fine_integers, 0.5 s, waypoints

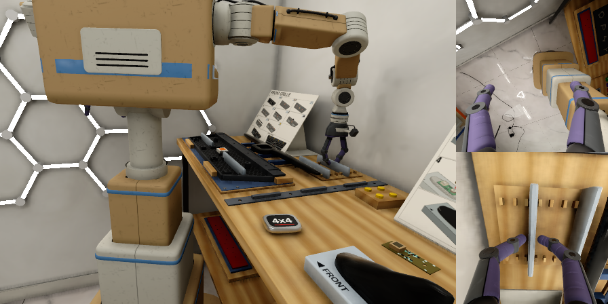R 203 -637 38, 0 0 -100, -39 92 0, 19, tips 0 -18 146, 0 17 146. L 255 256 171, 0 0 -100, 0 -100 0, 126, tips 0 75 146, 0 -74 147. Base. Camera -764 -296 328, 96 5 -27, 6 -100 3
20266,-63689,3788,6191,-30783,-49,1876,0,-1829,14565,0,1707,14641,25495,25571,17126,-31401,0,23,12610,0,7456,14601,0,-7408,14654,0,0,0

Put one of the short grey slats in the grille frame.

20294,-63705,3825,6200,-30809,-30,810,0,-1250,14564,0,1060,14646,25496,25574,17124,-31404,0,26,12610,0,7458,14600,0,-7410,14652,7,5,2
